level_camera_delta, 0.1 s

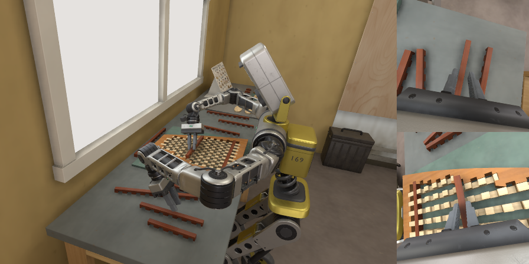R 17 612 1122, 3 82 -57, -93 24 29, 15. L -31 612 695, 47 87 -15, -30 0 -95, 25. Base. Camera 670, 3 42 91, 100 -8 0

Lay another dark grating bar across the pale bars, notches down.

R500505502503500499485 L500509500500501500500 B500500500
